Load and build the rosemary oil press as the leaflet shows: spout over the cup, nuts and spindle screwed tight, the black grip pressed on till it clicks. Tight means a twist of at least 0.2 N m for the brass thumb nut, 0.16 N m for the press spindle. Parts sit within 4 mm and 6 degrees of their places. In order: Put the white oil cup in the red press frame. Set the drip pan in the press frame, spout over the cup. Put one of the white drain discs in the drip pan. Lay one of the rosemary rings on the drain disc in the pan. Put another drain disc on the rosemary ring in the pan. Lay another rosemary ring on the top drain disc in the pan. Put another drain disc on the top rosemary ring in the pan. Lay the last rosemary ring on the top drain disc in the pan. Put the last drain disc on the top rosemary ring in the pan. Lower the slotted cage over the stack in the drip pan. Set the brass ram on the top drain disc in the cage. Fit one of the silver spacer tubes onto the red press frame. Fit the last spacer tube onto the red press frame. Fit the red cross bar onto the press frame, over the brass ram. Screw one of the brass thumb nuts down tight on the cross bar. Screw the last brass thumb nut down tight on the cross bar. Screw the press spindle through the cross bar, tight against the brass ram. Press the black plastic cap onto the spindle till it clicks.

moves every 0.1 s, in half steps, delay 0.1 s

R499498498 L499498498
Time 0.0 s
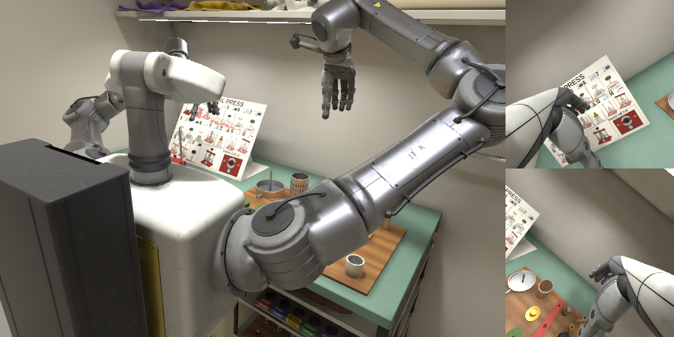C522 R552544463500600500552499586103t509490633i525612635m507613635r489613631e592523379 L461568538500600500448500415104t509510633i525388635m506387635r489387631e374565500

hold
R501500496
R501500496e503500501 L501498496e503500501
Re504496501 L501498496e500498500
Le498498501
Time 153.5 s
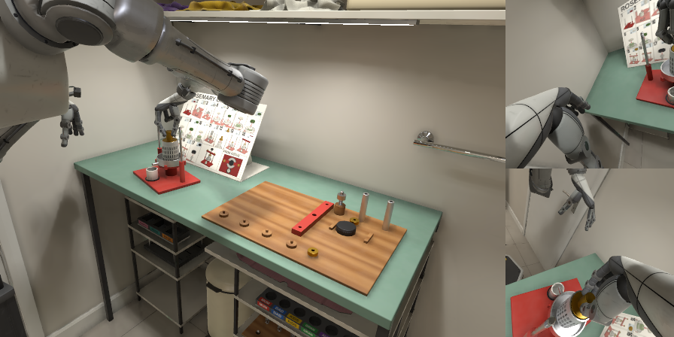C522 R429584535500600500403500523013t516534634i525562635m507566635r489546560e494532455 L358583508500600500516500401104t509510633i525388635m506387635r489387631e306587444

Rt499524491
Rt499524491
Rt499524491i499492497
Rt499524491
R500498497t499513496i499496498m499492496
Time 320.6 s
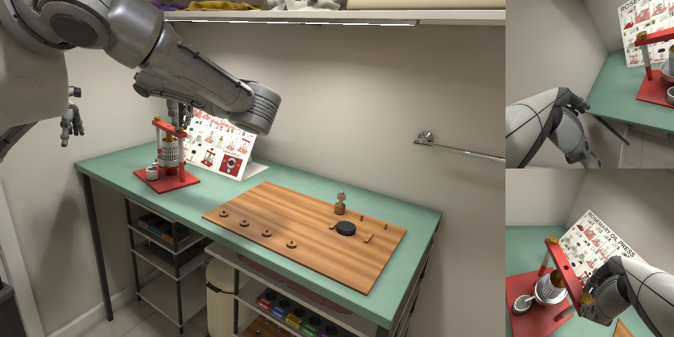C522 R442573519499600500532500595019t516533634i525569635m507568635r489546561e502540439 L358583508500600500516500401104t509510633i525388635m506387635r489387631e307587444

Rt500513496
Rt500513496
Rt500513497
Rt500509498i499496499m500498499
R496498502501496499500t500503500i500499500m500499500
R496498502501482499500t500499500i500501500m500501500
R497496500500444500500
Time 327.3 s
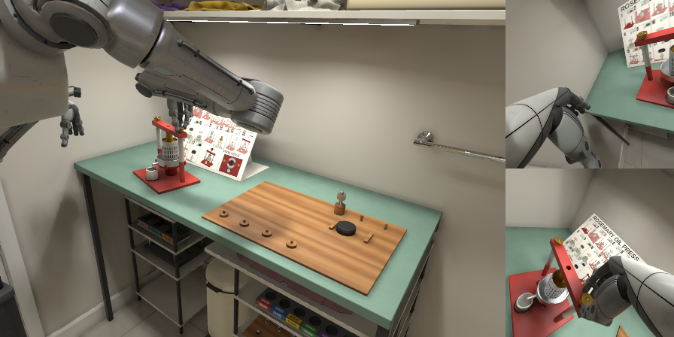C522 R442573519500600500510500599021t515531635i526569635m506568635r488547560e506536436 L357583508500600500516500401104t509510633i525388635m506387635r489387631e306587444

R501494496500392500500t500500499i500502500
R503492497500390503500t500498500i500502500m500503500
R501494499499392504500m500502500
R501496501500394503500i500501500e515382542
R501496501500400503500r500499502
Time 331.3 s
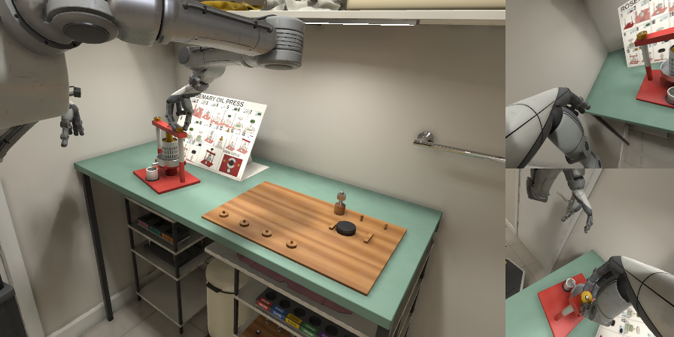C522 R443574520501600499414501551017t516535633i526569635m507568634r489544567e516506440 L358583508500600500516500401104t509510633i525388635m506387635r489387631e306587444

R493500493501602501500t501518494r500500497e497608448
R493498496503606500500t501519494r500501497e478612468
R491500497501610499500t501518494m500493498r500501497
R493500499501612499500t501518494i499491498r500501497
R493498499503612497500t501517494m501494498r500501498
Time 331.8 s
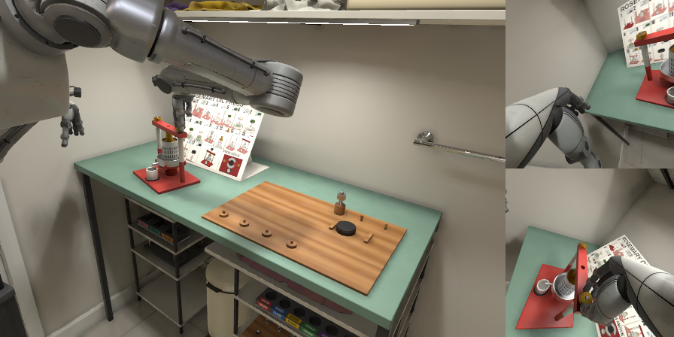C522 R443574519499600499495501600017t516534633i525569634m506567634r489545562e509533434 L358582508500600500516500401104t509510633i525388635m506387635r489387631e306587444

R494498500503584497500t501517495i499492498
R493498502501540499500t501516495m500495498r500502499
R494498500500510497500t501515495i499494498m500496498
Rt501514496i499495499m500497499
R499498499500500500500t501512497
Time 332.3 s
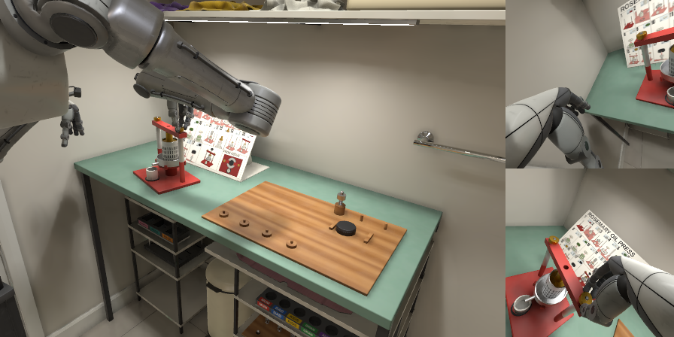C522 R442574519500600500532500595018t516533634i525569635m507567634r489547560e501540439 L358583508500600500516500401104t509510633i525388635m506387635r489387631e306587444

Rt501512497
Rt501512496
Rt501513496
Rt501513496
R497498500500498500500t500507498i500497499m500498499
R496498502499494499500t500501500i500499500m500499500
R496496502499474499500t500499500i500501500m500501500
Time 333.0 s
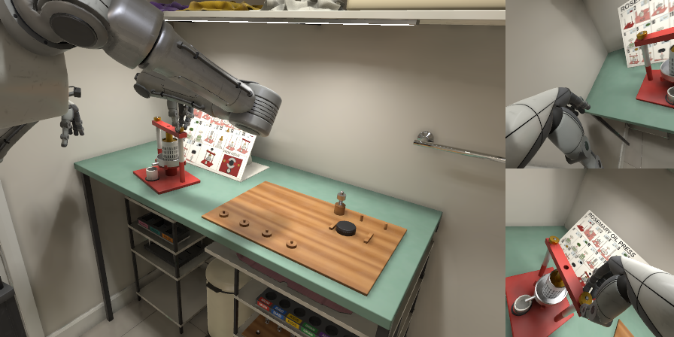C522 R442574519499600500530500595019t516532634i526569635m507567634r489547560e502540439 L358583508500600500516500401104t509510633i525388635m506387635r489387631e306587444

R496496502500434500500
R499496499500402500500t500500499i500502500m500502500e564428464
R501494496501390501500i500502500
R503492497502390504500i500501500m500501500
R501494499500390503500t500500501
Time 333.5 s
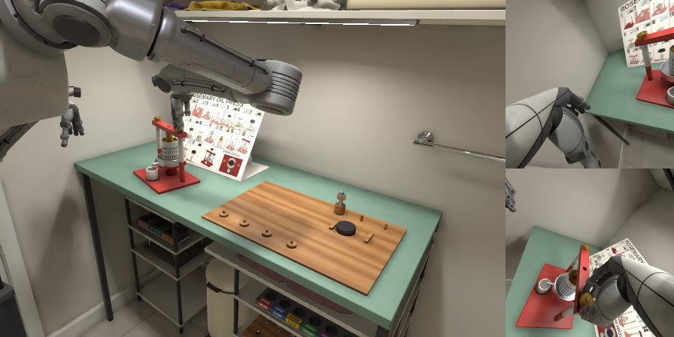C522 R442573519501600499459501591023t515531633i525571635m507570635r489547560e512527434 L358583508500600500516500401104t509510633i525388635m506387635r489387631e306587444

R501494501500396503500t500500501
R501496501500402503500
R500496500500402503500
R497498497497398503500
R496498496497400503500t500501500i500501500m500501500r500496511
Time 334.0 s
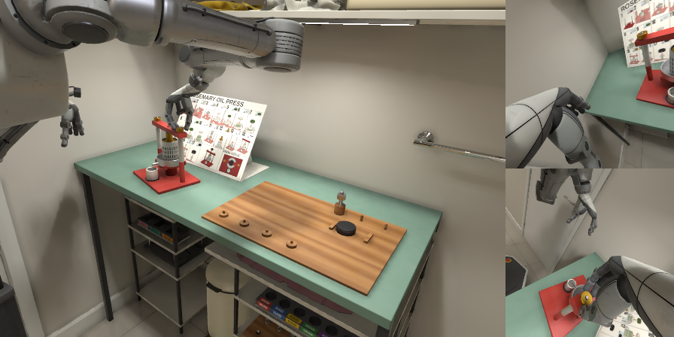C522 R443574519501600501402501521024t515531634i526572635m507570635r489547560e514506443 L358583508500600500516500401104t509510633i525388635m506387635r489387631e306587444

R494498497499436501500t500503500i500499500m500499500e461502553
R497500497497486500500t501510498i499495499m500496499r500498507
R498500496499546499500t501517495i499491498m500492497r500501498
R501500496499588499500t502522492i499490497m500490496r500500497
R501500496500602500500t501519493m500493497r500500497
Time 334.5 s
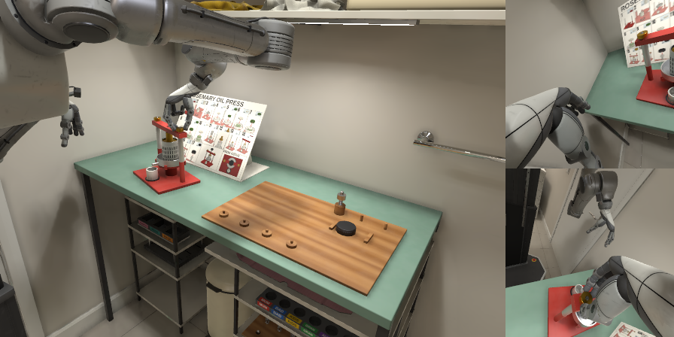C522 R442574520501600499401501516018t516535634i526570635m507568634r489544567e512505447 L358583508500600500516500401104t509510633i525388635m506387635r489387631e306587444

R497500494501600501500t501517494m499493498r500500497e531524441
R494500495501598501500t501515495i498490497e515582437
R496500496501602501500t501515495r500501497e496612446
R494500497503608500500t501516495m500495498r500501497
R494500497503610500500t501515496i499491498
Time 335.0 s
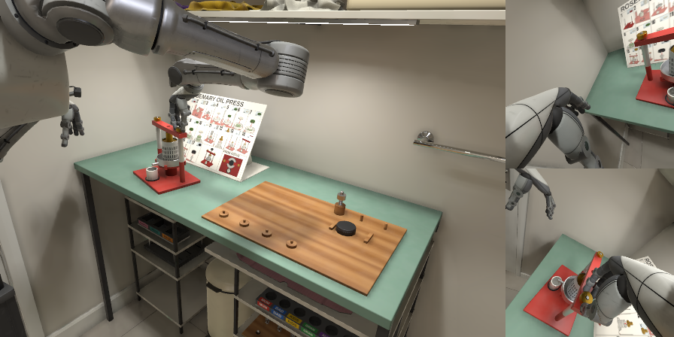C522 R442574519500600499455501589017t516535633i526570635m506566634r489545563e514523433 L358582508500600500516500401104t509510633i525388635m506387635r489387631e306587444

R494498500501612499500t501515496i499492498m501496499r500501498
R494500500500612497500t501513496r500501498
R494498500503582497500t500507498i499497499m500498499r500500499
Rt500501500i500501500m499500500r500499501
R497496500500476497500t500500499m499501500e517480497
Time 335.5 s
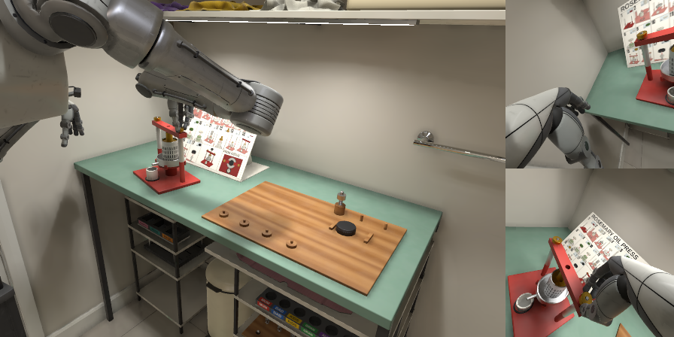C522 R442574519499600500529500596018t516533634i526569635m507567634r489545561e503540437 L358583508500600500516500401104t509510633i525388635m506387635r489387631e306587444

R499496499499426499500i500502500m500501500
R499494499500398500500t500500499i500502500m500501499
R500492497501388501500m500501500
R501492499500388503500i499500500
R501494499500392503500t500501500i500499500e528384526
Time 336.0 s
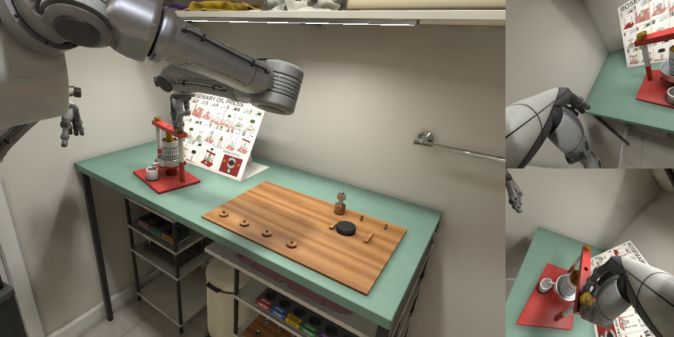C522 R442573519501600499455501589023t515531633i526572635m506569634r489545562e513527433 L358583508500600500516500401104t509510633i525388635m506387635r489387631e306587444

R501496501500398503500m500500499
R501496501500402503500
R497496500499402504500i500499500
R496496499497396503500
R494498497499404501500t500500501i499501500m501503501r500499509
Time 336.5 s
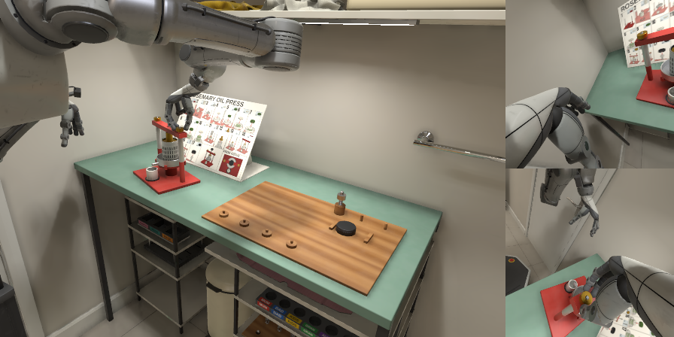C522 R442574519501600500400501508022t516532633i526572635m506570634r489545562e511506448 L358583508500600500516500401104t509510633i525388635m506387635r489387631e306587444

R494498497499446501500i499499500m501502501e466504545
R497500497497500500500t500506498i499497499m501499500r500500506
R501500496499556499500t501516495i499492498m500493498r500501498
R501500496499592499500t502521493i499489497m500490497r500500497
R501500496500600500500t501519494r500500497
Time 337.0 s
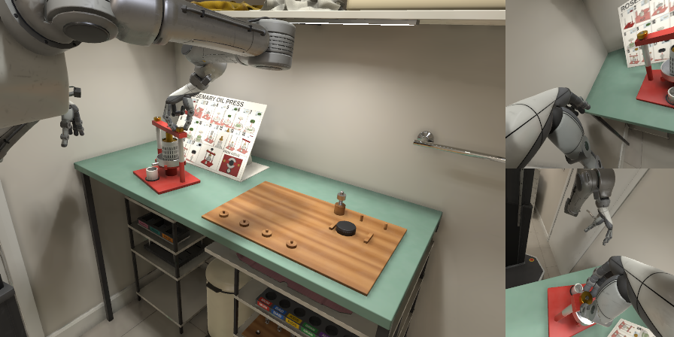C522 R442574520501600499402501521018t516535633i526571635m507568634r489544568e513505446 L358583508500600500516500401104t509510633i525388635m506387635r489387631e306587444

R497500494501594501500t501518494i498488497r500500497e529532440
R494500495501594501500t501518494e514584439
R494500495501602501500t501518494r500501497e496608449
R494500497503608500500t501517494i498489497r500501497e476610470
R494500497504612498500t501516495i499490497m500495498
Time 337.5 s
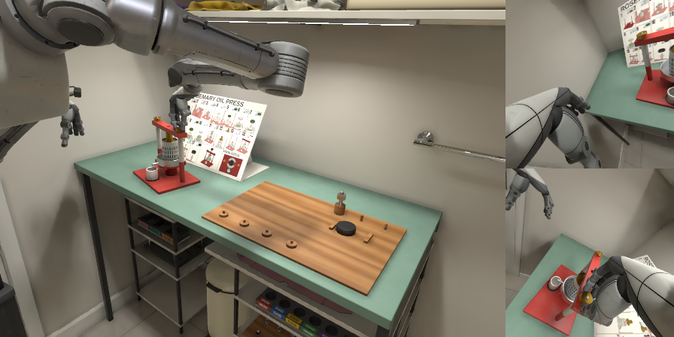C522 R442574519500600499457501590017t516535633i525570635m507567634r489545564e514523433 L358583508500600500516500401104t509510633i525388635m506387635r489387631e306587444

R493500499503612497500t501515495i499491497m500496498r500501497
R494500500501610499500t501514496m500497499
R496498502501580499500t500514496i498492498r500501498
R496498502500536497500t501515496
Rt501515495
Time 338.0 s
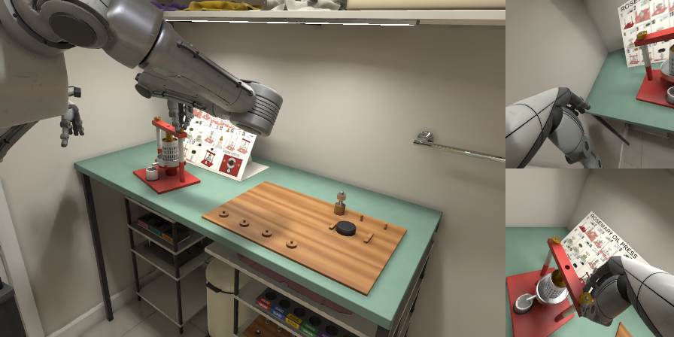C522 R442574519499600500532500595018t516533634i525569635m507567634r489546560e502541438 L358583508500600500516500401104t509510633i525388635m506387635r489387631e306587444

Rt501514496i499493498
R499498499500500500500t501513496m500498499
Rt500513496
Rt500513496i499493498
Rt500513496
Rt500513496
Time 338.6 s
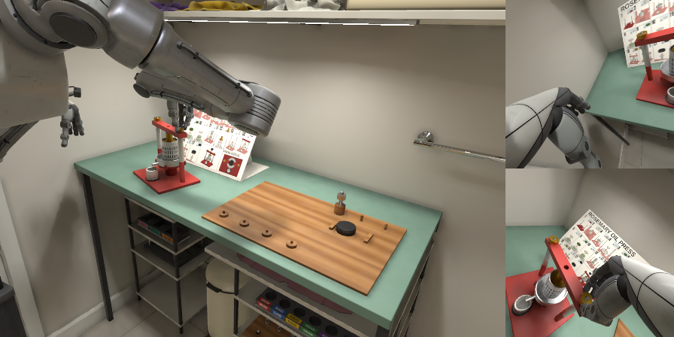C522 R442574519499600500532500595018t516534634i526569635m507567634r489546560e501541439 L358583508500600500516500401104t509510633i525388635m506387635r489387631e306587444

R497498500501498499500t500507498i499497499m500499499
R496498502501494499500t500499500i499500500m500499500
R496496502500468500500i500501500m500501500
R497496500500428500500
R499494499500400500500t500501500i501502500m500502500
R501494496500390500500t500501500i500501500e562406478
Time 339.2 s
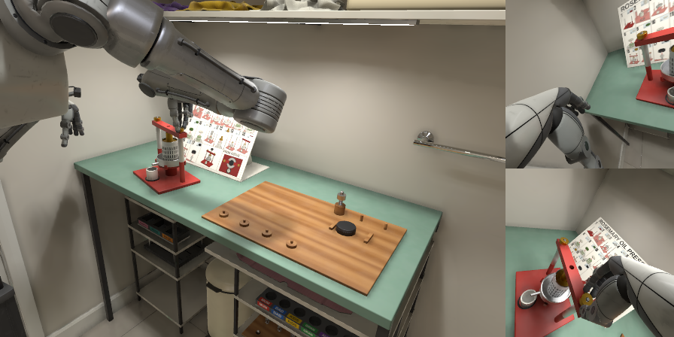C522 R442574519500600500497500600022t515531634i526570635m507569634r489546560e509532434 L358583508500600500516500401104t509510633i525388635m506387635r489387631e306587444

R503492497500390503500
R503494500499392504500t500501499
R501496501500396503500e510392542
R501496501500402503500
R500496500500402503500
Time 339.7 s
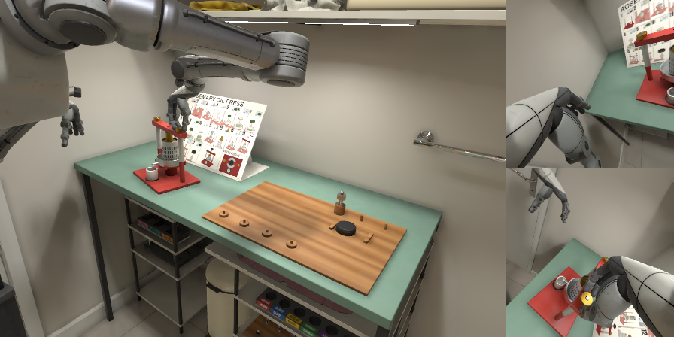C522 R442574519502600500415502552023t516532633i526571635m507570634r489546560e515506441 L358583508500600500516500401104t509510633i525388635m506387635r489387631e306587444

R496496499499396504500
R494498497497402503500
R494498497497438503500i500498500
Ri500499500
R498496496499496499500m500499500
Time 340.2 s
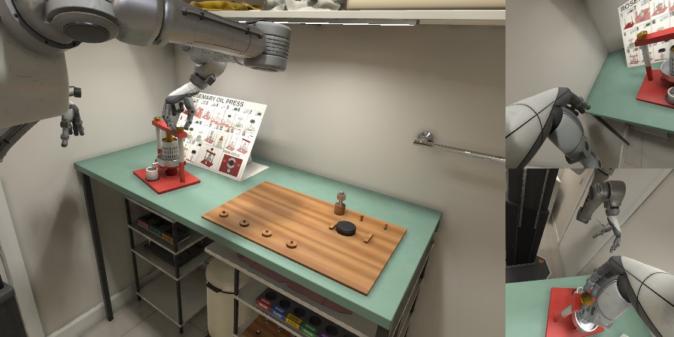C522 R442574520499600500402499482023t515531633i526571635m507570634r489546560e507507453 L358583508500600500516500401104t509510633i525388635m506387635r489387631e306587444

Rt500500501
Rt499497501i500499500m500501501r500497511
R499502499500504500500i500496500m500498501
R499502499500512500500m500497501
R500502497500528500500i500496500m500496500
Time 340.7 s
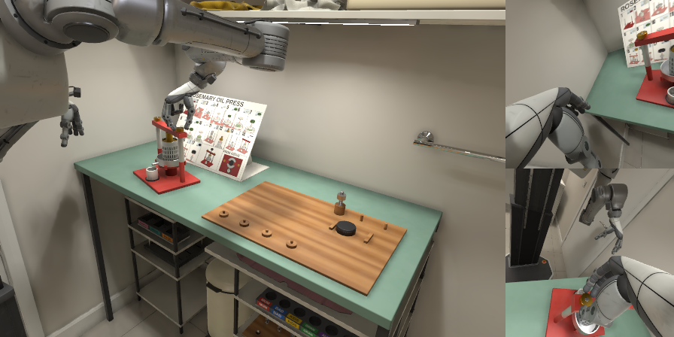C522 R442574519500600500401500484024t515529634i526568635m507569635r489543570e507507452 L357583508500600500516500401104t509510633i525388635m506387635r489387631e306587444

R500500497500544500500i500501500m500495500e522492474
R501498496500552500500t500503500i500499500m500499500
R503498497501550499500t501516496i499493498m500494497r500500498
R503500497501536499500t503528491i498487496m499487494r500500497
R501500499501524501500t503532487i497483494m499483492r500500497
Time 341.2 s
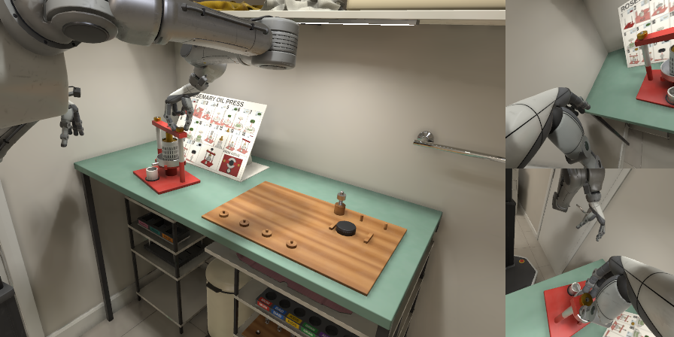C522 R442574519501600499403501522018t516532634i526567635m507568636r489543570e513505445 L357583508500600500516500401104t509510633i525388635m506387635r489387631e306587444

R500498497501518501500t503530488r500500497
R499498499500518500500t503530487i497482493m499483492r500500497
R499498499500518500500t502522492i497486495m500487494r500500497
R500498497500496500500t502522492r500501497
Rt502522492m500488495r500501497
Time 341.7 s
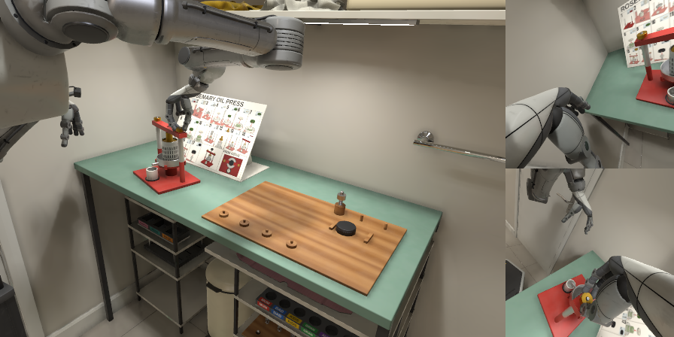C522 R442574519500600499407500537016t516534633i526566635m506567635r489543565e514505443 L358583508500600500516500401104t509510633i525388635m506387635r489387631e306587444

Rt501522492r500501497
Rt501523492r500501497
Rt501523492
Rt501522493r500501499
R500498497501504499500t502525491i497485495m500486494r500502499
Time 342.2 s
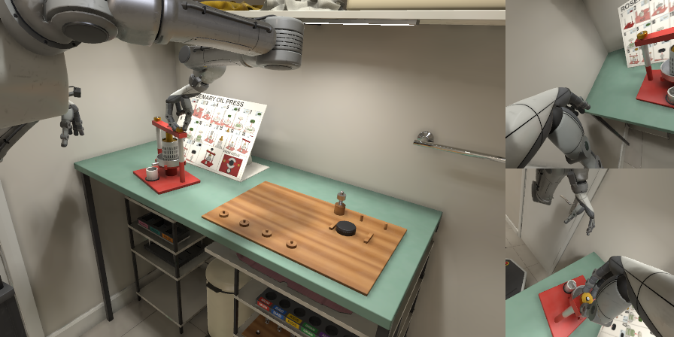C522 R442574519500600499406500533016t516534633i526567635m506567635r489545561e514505443 L358583508500600500516500401104t509510633i525388635m506387635r489387631e306587444

R500498497501512499500t502528489i497483494m500485493
R501498499501530499500t502531487i497482493m499484492
R500498497500546500500t502530487
R500498497500550500500t502530487
R500498497501552499500t502530488m500484493
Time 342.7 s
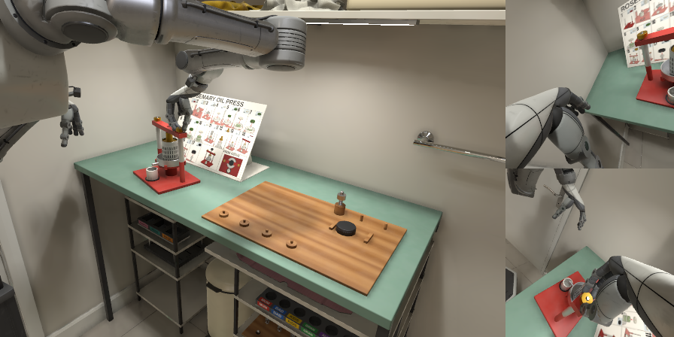C522 R442574519500600499414501551015t516534633i527566635m506566635r489547560e516505440 L357583508500600500516500401104t509510633i525388635m506387635r489387631e306587444

R500498497503552500500t502529488
R499498499503552500500t502529488
R499498499500552500500t502529488
R499498499500546500500t502530488
R499498499501528499500t501529488m500485493
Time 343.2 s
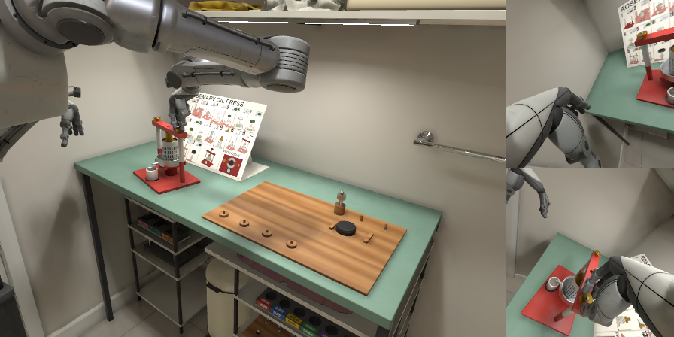C522 R442574519500600500451500587015t516534633i527566635m506566635r489547560e516519434 L358583508500600500516500401104t509510633i525388635m506387635r489387631e306587444

R499498499501508499500t500521492i497486495m501489495
Rt500521493
Rt501525490i496485494m500488494
R500498497500502500500t500517495i497490497m500492497
R500498497500504500500t500504499i499498499m500498499
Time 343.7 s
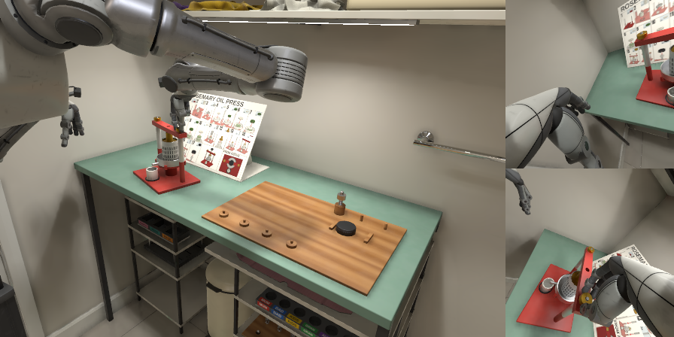C522 R442574519500600500458500591016t516534633i527566635m506566635r489547560e515520434 L358583508500600500516500401104t509510633i525388635m506387635r489387631e306587444

R500498497500506500500t500499500i501500500m500501500
Ri500501500
hold
Rt500499500i499501500m500501500
Rt499497500i500503500m500503500
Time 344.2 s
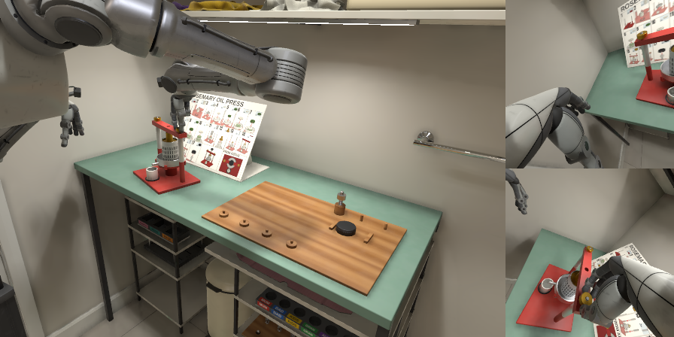C522 R442574519500600500460500592020t516532634i527568636m506568636r489547560e515521434 L358583508500600500516500401104t509510633i525388635m506387635r489387631e306587444

Rt499495500i499506499m500506499r500498504
Rt499496500m500506499r500497507
Rt500499500i499502500m500503500r500497507
R499498499500496500500m501500500r500499506
R499496499500480500500r500500504
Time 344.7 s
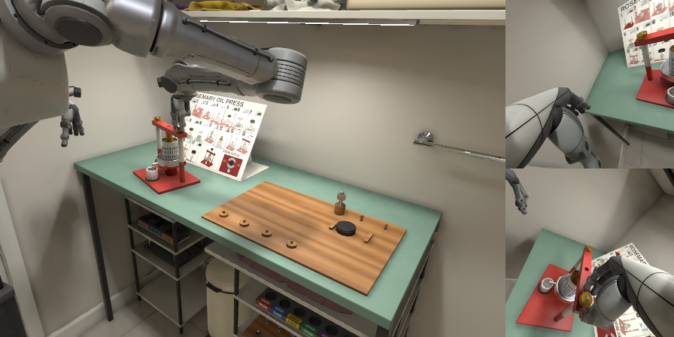C522 R442574519500600500459500591030t515528634i526574635m507574635r489544568e515520434 L358583508500600500516500401104t509510633i525388635m506387635r489387631e306587444

R499496499499444499500m500499500r500500503
R499496499499412499500
R500494500500404500500e497388552
R501492501501406501500r500500501
R499492501500404503500
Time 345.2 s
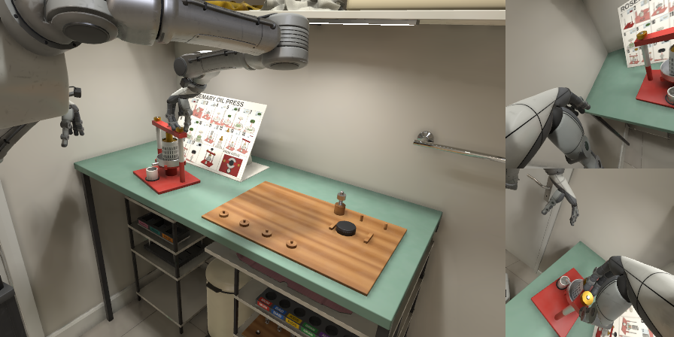C522 R443574519502600500414502550029t515528634i526573635m507573635r489544571e516504440 L358583508500600500516500401104t509510633i525388635m506387635r489387631e306587444

R496496499497396503500i499499500
R493496496497420503500
R493496496499464501500
hold
hold
